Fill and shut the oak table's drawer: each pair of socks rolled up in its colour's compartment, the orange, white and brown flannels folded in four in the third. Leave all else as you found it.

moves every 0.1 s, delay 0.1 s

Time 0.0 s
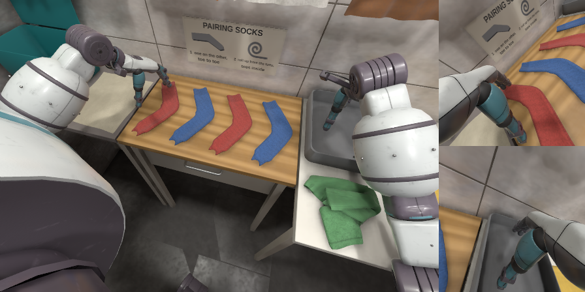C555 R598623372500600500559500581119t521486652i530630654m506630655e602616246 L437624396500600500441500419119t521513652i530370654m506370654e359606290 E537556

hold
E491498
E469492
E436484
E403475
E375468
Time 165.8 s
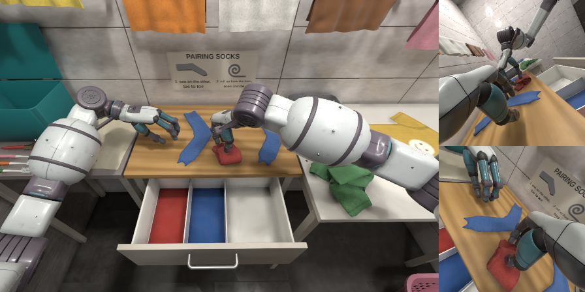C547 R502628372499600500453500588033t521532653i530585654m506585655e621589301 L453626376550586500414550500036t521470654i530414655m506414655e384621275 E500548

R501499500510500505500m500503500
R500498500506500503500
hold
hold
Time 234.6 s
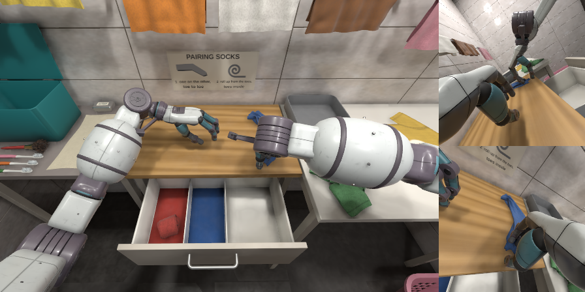C547 R537635360500600499541501591035t521530653i530585655m506586655e635577295 L488627376550587500413550499036t521470653i530414654m506414654e401627281 E500548

R500501500m500500499
hold
Rm500500499
Ri500501500
Rm500499500
hold
Rm500500501
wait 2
R500501499
R500502499
R500502499
R500502498
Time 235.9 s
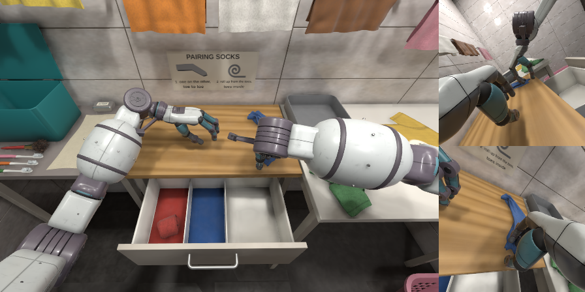C547 R537636360500600499541501591036t521530653i530586655m506586655e635578294 L488627376550587500413550499036t521470653i530414654m506414654e401627281 E500548

R499501494500498500500
R499501490500497500500
R499502488500496500500m501500500
R499502488501496500500
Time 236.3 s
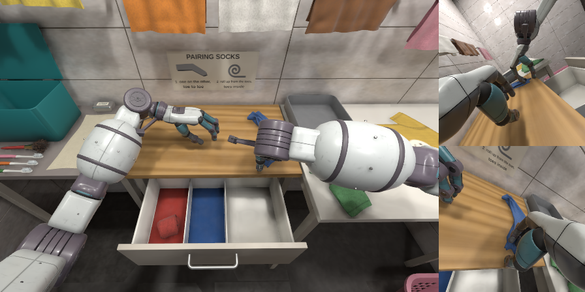C547 R537636357500600500538500592036t521530653i530586655m506586655e636578293 L488627376550586500414550499036t521470653i530414654m506414654e401627281 E500548

R498502488503496499500
R498503489506497498500i500499500
R499503489508497497500
R499503489509497497500m499499500
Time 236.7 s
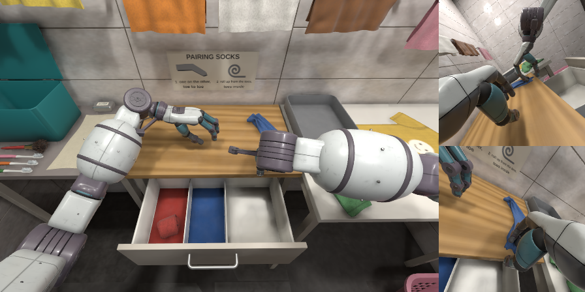C547 R536636352503600508533491594036t521530653i530586655m507586655e638579290 L488627376550586500414550499036t521470653i530414654m506414654e401627281 E500548

R499503490510497497500
R499503492511498496500t500501500i500499500
R500503493511498496500
R500503494511498496500
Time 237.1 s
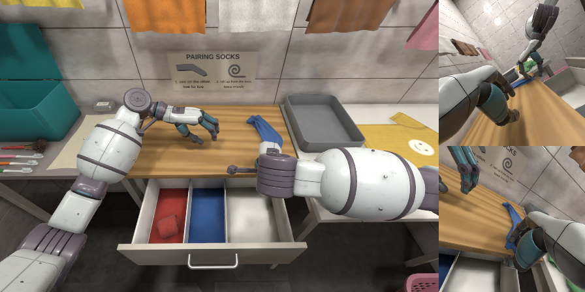C547 R536637349507597521529478593035t521530653i530585655m506585655e638582288 L488627376550586500414550499036t521470653i530414654m506414654e401627281 E500548

R500504494512498497500
R499505493512498497500
R500505494512499497500
R500505494512499497500t500501500i500499500m500499500
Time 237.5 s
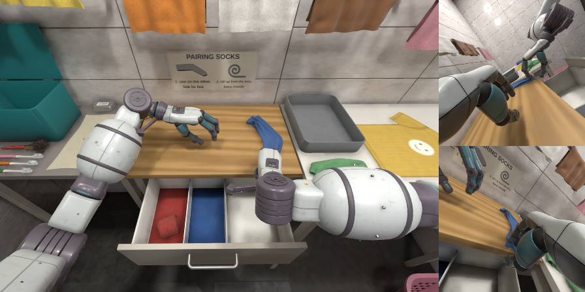C547 R536638348510592538525461589034t522531653i530585655m506585655e638586286 L488627376550587500413550499036t521470653i530414654m506414654e401627281 E500548

R500506493512498497500t500504499i500497499m500498499
R500506493513498496500t500501500i500498500m500498500
R500506493514498496500t500502500m500499500
R500506494514498496500t500505499i500497499m500498499
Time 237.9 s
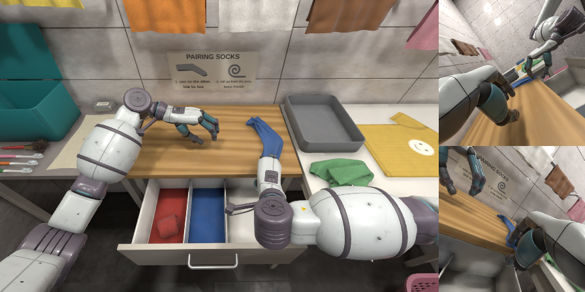C547 R536640345514583554520444581031t522533653i530583654m506584654e637591283 L488627376550587500413550499036t521470653i530414654m506414654e401627281 E500548

R501506494514497497500t500499500i500499500m500499500
R500505494514497497500t500503499i500497499m500498499
Rt500498501i500501501m500500501
R500502499503500499500t500501500i500499500m500499500
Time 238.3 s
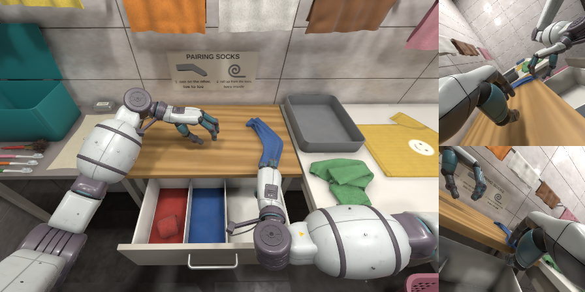C547 R537641343515571569514429569027t522535652i530582654m506583654e637595280 L488627376550587500413550499036t521470653i530414654m506414654e401627281 E500548

Rt500506499i500496499m500498499
Rt500499500i500499500m500499500
Ri500501500
hold
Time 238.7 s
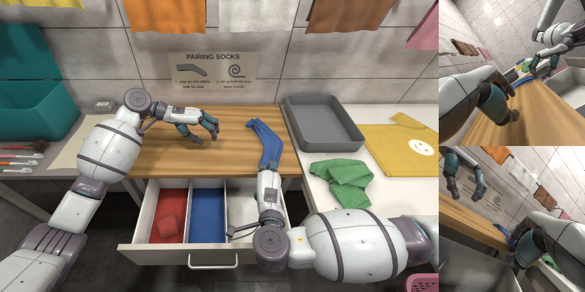C547 R537641344515570570514428568025t522536652i530581654m506583654e637595280 L488627376550587500413550499036t521470653i530414654m506414654e401627281 E500548

hold
hold
hold
Rm500499500
Ri500500501
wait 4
Rm501499500
R500500501t500498500i500501499m501501500
R500498501500500501500i500502499
R501496501t500497500i500503499m500502500
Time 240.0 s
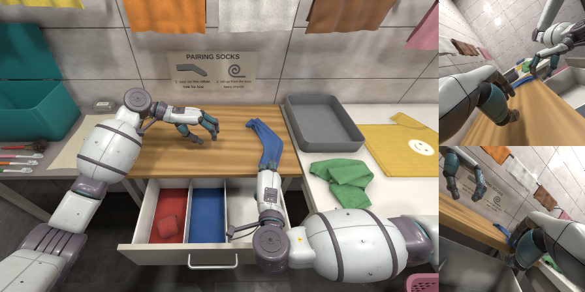C547 R537641344515570570514428568031t521532653i530583654m507583655e637595280 L488627376550587500413550499036t521470653i530414654m506414654e401627281 E500548

R501494501i500502500m499502500e501495503
R500494502t500499500
R500497504
R501500505
